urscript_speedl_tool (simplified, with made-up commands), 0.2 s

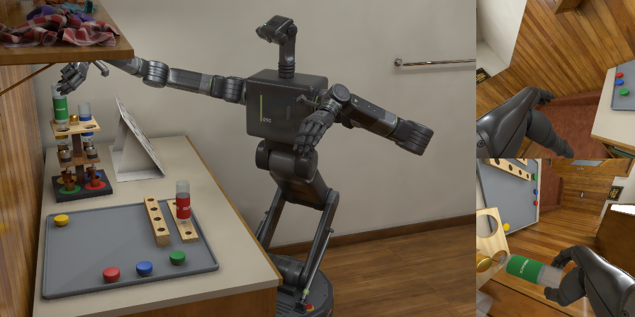R -602 438 1683, -72 53 -45, 54 2 -84, 39, tips 16 19 125, 24 73 125, 6 73 125, -10 43 55, -22 42 51. L 199 529 1352, -25 87 -43, 44 50 75, 96, tips 15 12 123, 21 -106 124, 4 -106 125, -13 -107 122, -28 -104 102. Base. Camera 1665, 1 38 93, 100 -1 0

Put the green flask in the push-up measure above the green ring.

right: speedl(in_tool([0.035, 0.004, 0.021, 0.00, 0.00, 0.00]), a=5)
right: rq_move(191)
right: set_thumb([0.000, 0.000, 0.000])
right: set_index([0.000, 0.000, 0.000])
right: set_middle([0.000, 0.000, 0.000])
right: set_ring([0.000, 0.000, 0.000])
right: set_little([0.000, 0.000, 0.000])
left: speedl(in_tool([0.000, 0.000, 0.000, 0.00, 0.00, 0.00]), a=5)
left: rq_move(0)
left: set_thumb([0.000, 0.000, 0.000])
left: set_index([0.000, 0.000, 0.000])
left: set_middle([0.000, 0.000, 0.000])
left: set_ring([0.000, 0.000, 0.000])
left: set_little([0.000, 0.000, 0.000])
set_base([0.000, 0.000, 0.00])
